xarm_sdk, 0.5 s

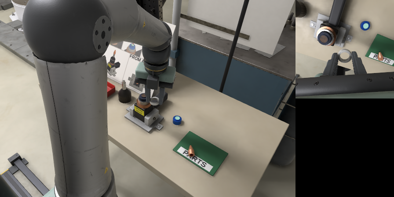R 405 126 144, 0 0 -100, 44 -90 0, 31. Camera -49 -219 674, 57 47 -68, 64 -77 0
arm.set_servo_cartesian([404.8, 126.2, 144.1, -179.8, -0.2, 25.9])
arm.set_gripper_position(236)

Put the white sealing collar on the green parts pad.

arm.set_servo_cartesian([387.9, 57.4, 54.5, -179.9, -0.1, 26.0])
arm.set_gripper_position(0)
